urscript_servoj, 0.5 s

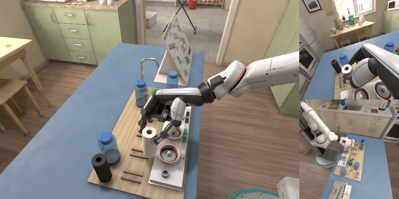R joints 24 2 124 75 43 -60, 643 -31 168, 33 68 -65, 91 -42 2, 21, tips 21 37 176, 21 95 178, 9 63 90, -14 59 80, -31 59 73. Torso joints 366. Base. Camera 543 294 606, 22 -72 -66, -96 -28 -2
servoj([0.4151, 0.0307, 2.1688, 1.3132, 0.7422, -1.0492])
rq_move(216)
set_thumb([0.021, 0.037, 0.176])
set_index([0.021, 0.095, 0.178])
set_middle([0.009, 0.063, 0.090])
set_ring([-0.014, 0.059, 0.080])
set_little([-0.031, 0.059, 0.073])
set_torso([0.366])
set_base([0.000, 0.000, 0.0000])

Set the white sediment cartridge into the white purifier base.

servoj([0.5896, 0.0372, 2.1570, 1.0262, 1.0880, -1.1952])
rq_move(242)
set_thumb([0.022, 0.051, 0.173])
set_index([0.023, 0.081, 0.174])
set_middle([0.009, 0.064, 0.089])
set_ring([-0.014, 0.061, 0.079])
set_little([-0.031, 0.059, 0.072])
